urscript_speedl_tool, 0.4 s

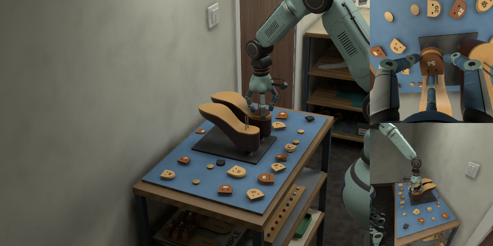R 229 851 1671, 4 100 -1, -90 3 -43, 55, tips 0 -35 146, 31 17 146, -31 18 146. Base. Camera 1001, -3 47 88, 100 7 0

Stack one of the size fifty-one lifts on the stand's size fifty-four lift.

speedl(in_tool([-0.003, -0.012, -0.041, 0.00, 0.00, -0.02]), a=5)
rq_move(143)
set_thumb([0.000, -0.012, 0.000])
set_index([0.011, 0.007, 0.000])
set_middle([-0.010, 0.005, 0.000])
set_base([0.000, 0.000, 0.000])
